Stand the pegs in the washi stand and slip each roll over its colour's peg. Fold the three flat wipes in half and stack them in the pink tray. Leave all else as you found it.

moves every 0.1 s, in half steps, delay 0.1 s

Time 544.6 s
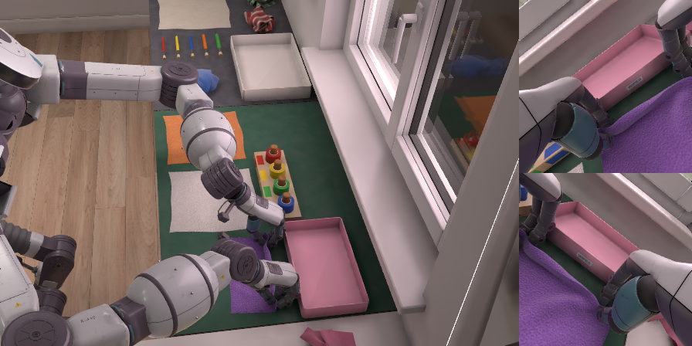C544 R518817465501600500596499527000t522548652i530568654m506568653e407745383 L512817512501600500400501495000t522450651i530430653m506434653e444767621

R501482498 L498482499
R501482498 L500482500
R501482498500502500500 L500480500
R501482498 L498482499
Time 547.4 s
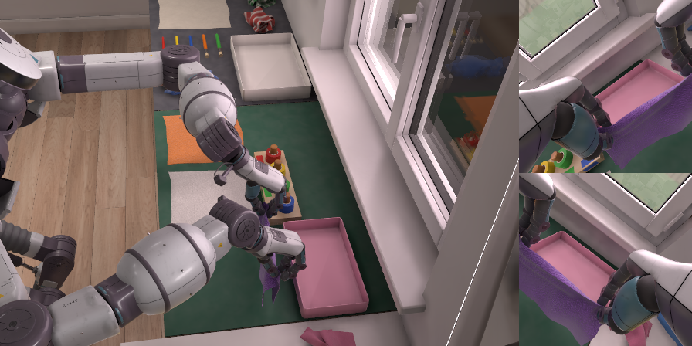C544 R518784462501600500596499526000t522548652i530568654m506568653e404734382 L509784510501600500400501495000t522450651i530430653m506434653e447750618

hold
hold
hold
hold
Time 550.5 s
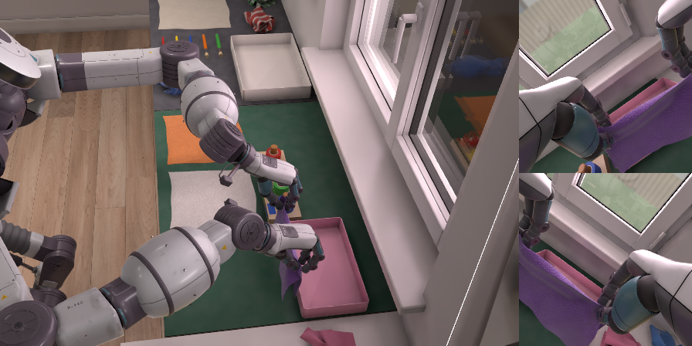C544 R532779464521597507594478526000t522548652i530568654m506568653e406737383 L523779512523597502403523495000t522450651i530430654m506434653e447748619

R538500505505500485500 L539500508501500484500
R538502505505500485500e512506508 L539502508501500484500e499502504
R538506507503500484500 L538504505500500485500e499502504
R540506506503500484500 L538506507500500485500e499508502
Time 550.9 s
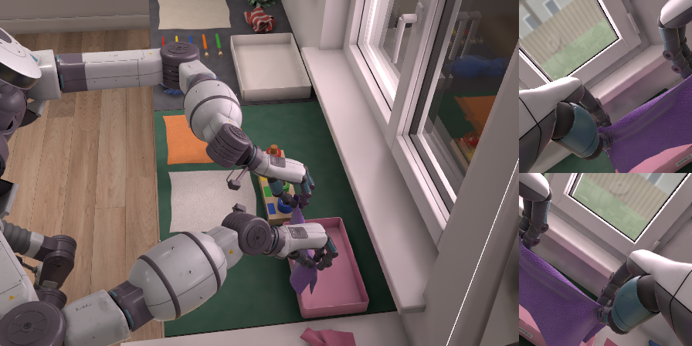C544 R541779466532594510591467526000t522548652i530568654m506568653e409738385 L532779513534594502406534496000t522450651i530430654m506434653e446748619

R538512505504500487500 L538512507500500487500e500510500
R538514505503500490500 L539514508499500489500
R538516505502500492500 L538516505500500492500
R538516507502500494500 L538520507500500494500
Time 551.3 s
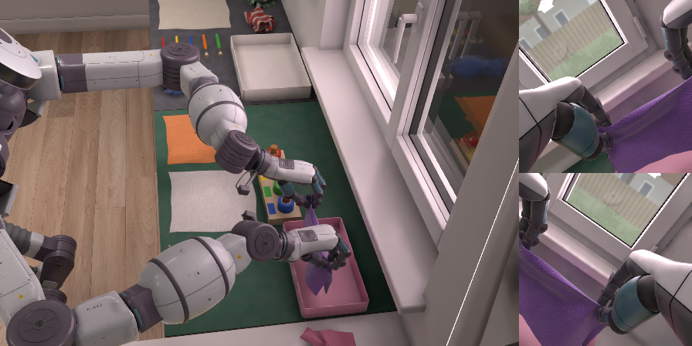C544 R550781467539591512588459525000t522548652i530568654m506568653e413741388 L541781515541591502409541496000t522449651i530430654m506434653e447751619

R536520507502500494500 L536522507500500494500
R534522506502502494500 L534522506500500494500
R534524506502502494500 L532522504500500494500e500508494
R532524504500500494500 L532522506
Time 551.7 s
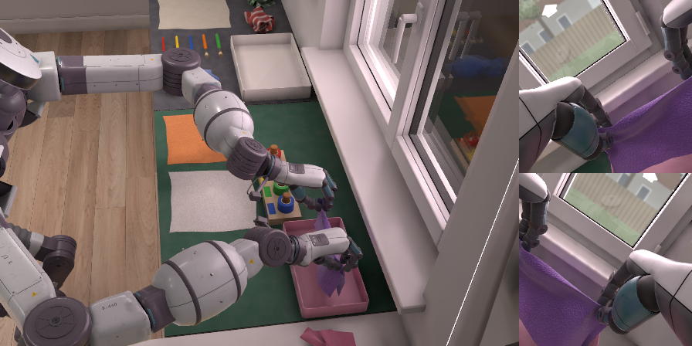C544 R557785469543590513586456524000t522548652i530568654m506568653e418745392 L549785516545590503411545496000t522449651i530430654m506434653e447754617

R526516504 L527516506499500496500
R518514503501500498500 L518514503
R510506501 L510506503
R504500501501500498500
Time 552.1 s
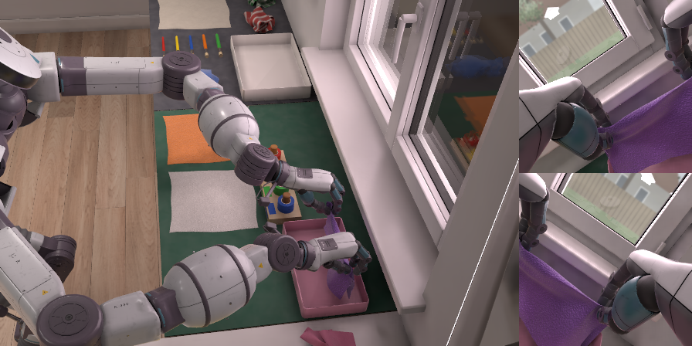C544 R563789470544589513585454524000t522548652i530568654m506568653e420747394 L554789517546589503412547496000t522449651i530430654m506434653e447755616

hold
hold
hold
hold
hold
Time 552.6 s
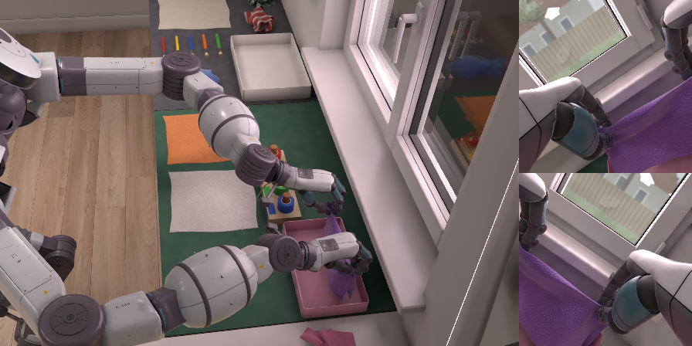C544 R563789470545588513585453524000t522548652i530568654m506568653e420747394 L554789517547588502412547496000t522449651i530430654m506434653e447755616

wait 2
R504500501501500496500 L506498502501500496500
R510498501502500494500 L512498502500500492500
R516498501503500490500 L516498501500500487500
R523498501504500487500e505520506 L520498502500500485500
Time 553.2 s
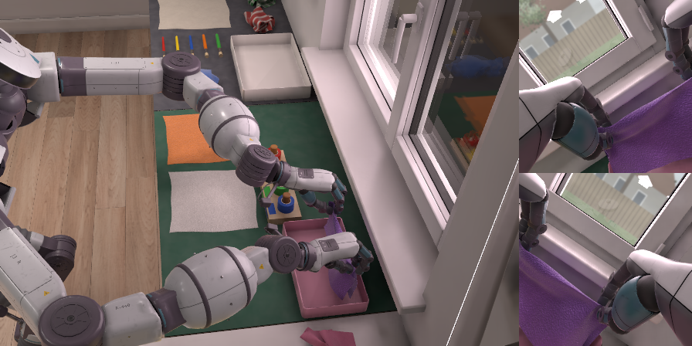C544 R565788470548587514584450523000t522548652i530568654m506568653e421749395 L556788517550586502414550496000t522449651i530430654m506434653e447756616

R525500501503500484500e503526505 L524498503500500485500
R523498501503502484500e506534508 L524498503501500484500
R520504502504502487500e502538507 L520502502500500485500
R518508501504500487500 L518506503502500488500
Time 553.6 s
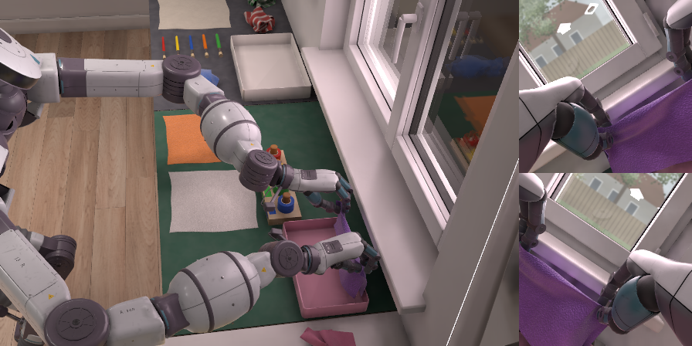C544 R570788470557581515578441522000t522548652i530568654m506568653e422755396 L561788518559580503420560496000t522449651i530430654m506434653e447759615

R513516500503500490500 L514516502501500490500
R508524500 L508522500e499510498
R502524501500500500500 L502524501500500500500
R498520499499500502500 L498518501499500504500
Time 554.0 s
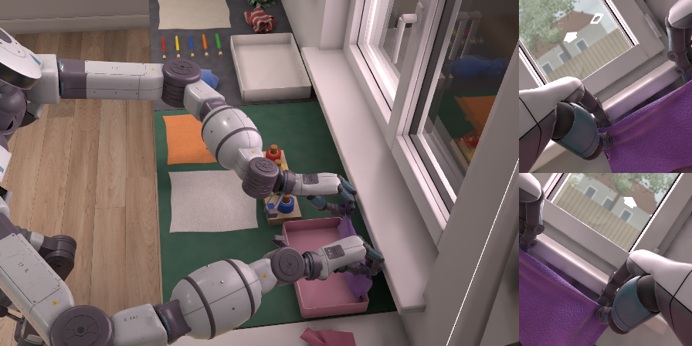C544 R573791471560578517575437521000t522548652i530568654m506568653e422761397 L564791518564577503423564496000t522449651i530430654m506434653e447761614

R496510499499500502500 L496512499
hold
hold
hold
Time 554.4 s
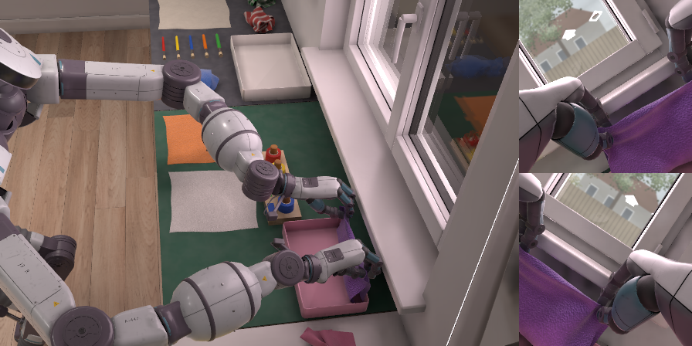C544 R572793470560579517576438521000t522548652i530568654m506568653e422761397 L563793518562578503422562496000t522449651i530430654m506434653e446762614

hold
hold
hold
R500506500 L496504501501500502500
R498512499499500502500 L492510500501500504500
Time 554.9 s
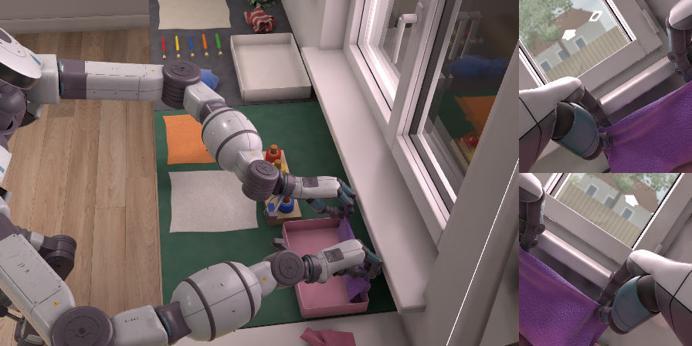C544 R572793470560579517576438521000t522548652i530568654m506568653e422761397 L563793518562578503422562496000t522449651i530430654m506434653e447762614

R492514498499500504500 L490510497501500504500
R489510496498500506500 L489510496500500506500
R487508496498500508500 L486506498500500506500
R484504497498500508500 L486506498500500506500
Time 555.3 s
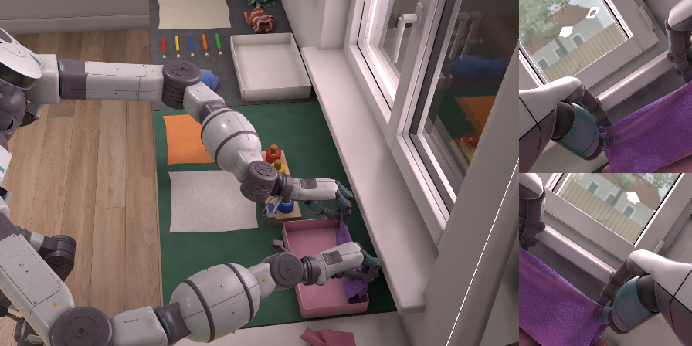C544 R570796470557581516578441521000t522548652i530568654m506568653e421759396 L561795517559581503419559496000t522449651i530430654m506434653e446762615

R482504499498500508500 L488508498500500508500
R484504497498500508500 L488508498500500508500e501492502
R486504498498500508500 L488506498500500506500
R486504498498500506500 L490504499501500504500
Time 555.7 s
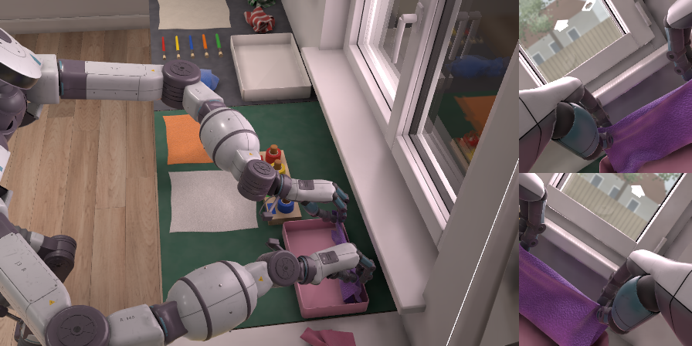C544 R567797469553584515581445522000t522548652i530568654m506568653e420756395 L558797517555584503416555496000t522449651i530430654m506434653e446761615

R490500499499500504500 L494504500
R496500499 L498502499499500502500
hold
L500500500
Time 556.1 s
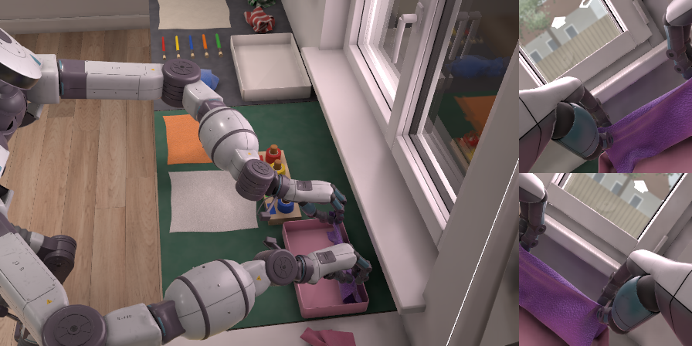C544 R565798469551585514582447523000t522548652i530568654m506568653e420755394 L557798517553585503415553496000t522449651i530430654m506434653e446761615

hold
hold
R500498500499500504500 L500496500501500504500
R502498501498500508500e507472504 L498494499500500508500
R502496501496500511500e510462507 L498490499498500512500
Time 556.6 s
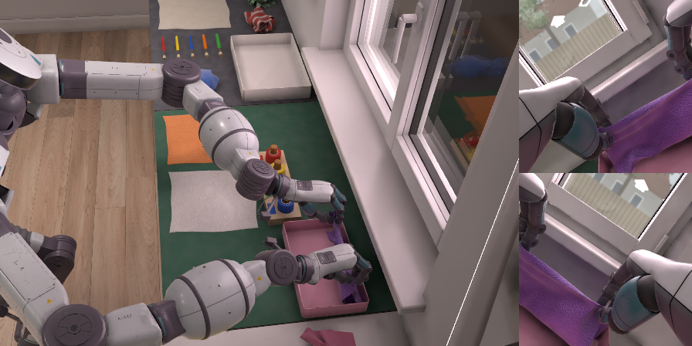C544 R565798469549586514583449523000t522548652i530568654m506568653e421753395 L557797517551586503414551496000t522449651i530430654m506434653e447760615

R499496502496500513500 L496490499499500516500
R500494500495500517500 L496484499499500518500
R500496500495500517500 L497486497498500520500
R499494502496500513500 L498488499499500516500
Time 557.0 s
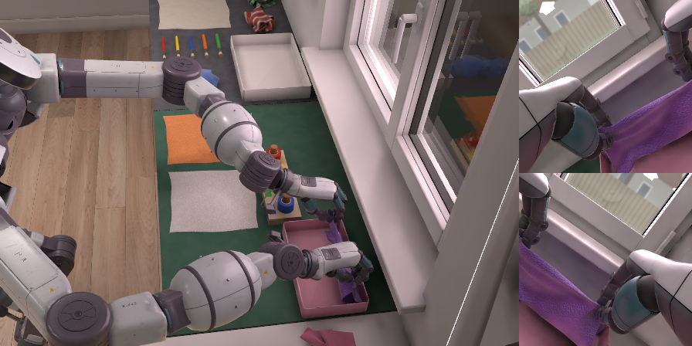C544 R565797469540591511588459524000t522548652i530568654m506568653e424745397 L555795517541591502409541496000t522449651i530430654m506434653e447757613

R499498502497500510500e508478509 L498494499499500510500
hold
L500498500499500502500
hold
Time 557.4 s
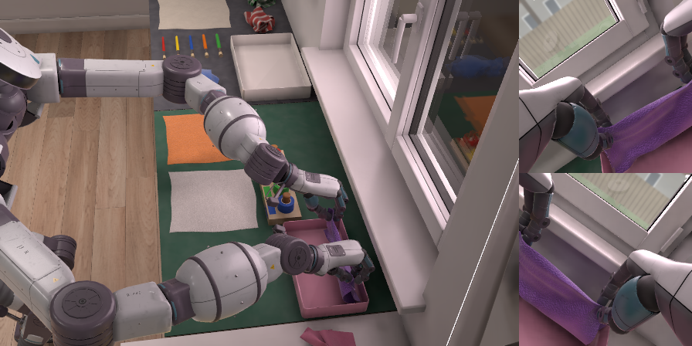C544 R564797469535593509590464525000t522548652i530568654m506568653e425743399 L555794516535594502406535495000t522449651i530430654m506434653e448756612

hold
hold
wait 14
R496500499 L494500500
R490500497499500502500 L488498498
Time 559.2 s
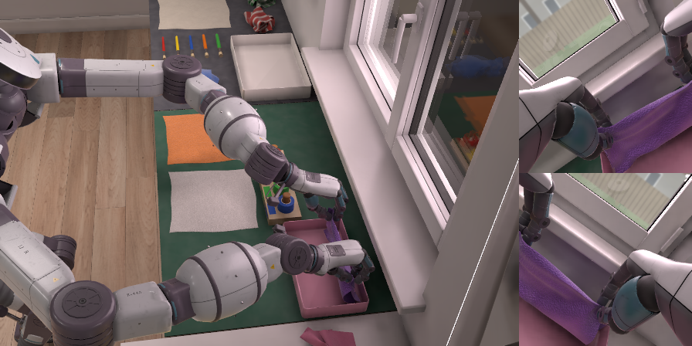C544 R564797469535593509590464525000t522548652i530568654m506568653e425743398 L555794516534594502406534495000t522449651i530430654m506434653e448756613

R489500496 L484496497e500492506
R489498496501500502500 L484496497
R489500496 L484498497502500501500
R490498497499500502500 L486498498
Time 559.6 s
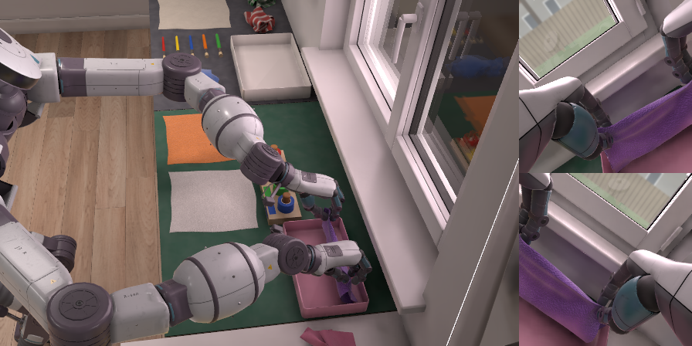C544 R562797469533594510590465525000t522548652i530568654m506568653e423742397 L551793516535594502406535495000t522449651i530430654m506434653e447755614

R494500500
hold
hold
hold
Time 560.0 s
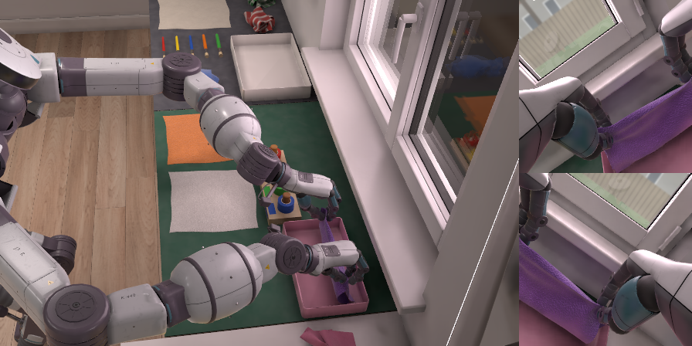C544 R561797469533594509591466525000t522548652i530568654m506568653e423742396 L550793516534594502406534496000t522449651i530430654m506434653e447755614

hold
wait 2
R500506500 L500506500
R499512498 L501514498
R499516498 L501520498498500499500
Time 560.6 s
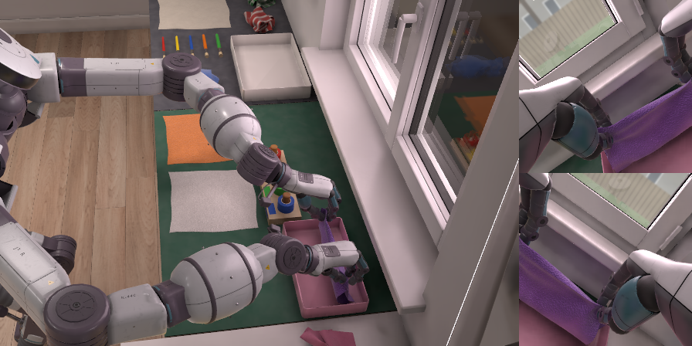C544 R560798468533594509591466525000t522548652i530568654m506568653e423743396 L550795516534594502406534496000t522449651i530430654m506434653e447756614

R498514499 L502522499
R498514499 L502522501
R498514499 L504520499
R498514499 L506518500
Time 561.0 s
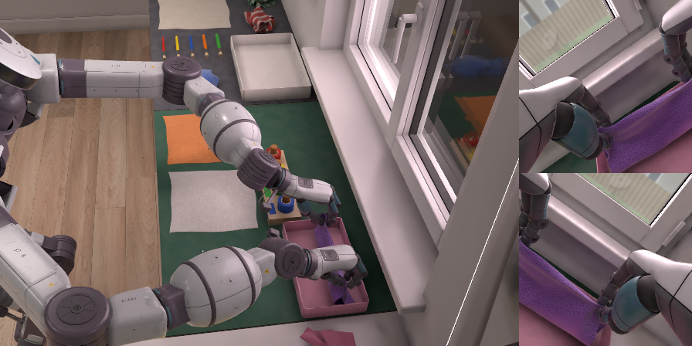C544 R560801468533594509591466525000t522548652i530568654m506568653e423744396 L551799515534594502406534495000t522449651i530430654m506434653e447759614

R498514499 L506520502e498506499
R498514499 L506520502e501500496
R499512502 L506516502e501502496
R500508500 L502510501
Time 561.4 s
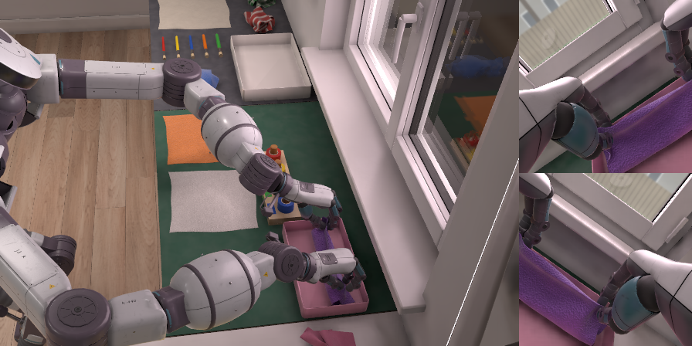C544 R560804468533594509591466525000t522548652i530568654m506568653e423746396 L552803515534594502406534495000t522449651i530430654m506434653e447760613

R500502500
L500500500
hold
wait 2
R500490500 L498490501
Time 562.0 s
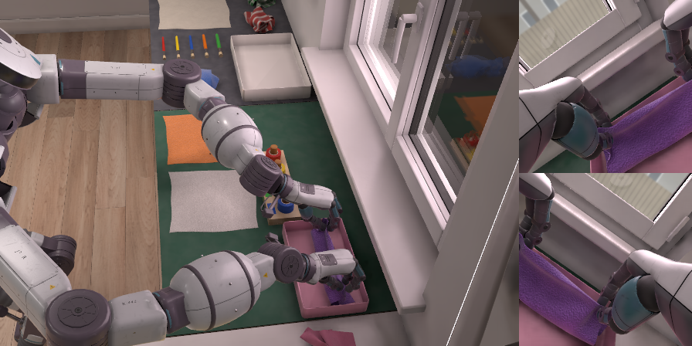C544 R560804468533594509591466525000t522548652i530568654m506568653e423746396 L552803515534594502406535495000t522449651i530430654m506434653e447760613

R498478499499498502500e500480500 L498478501499500502500
R498464501498498506500e503470503 L496466501500500506500
R498456501498500508500e506470506 L493458502500500508500
R496456501498500508500e501474502 L489454501500500508500
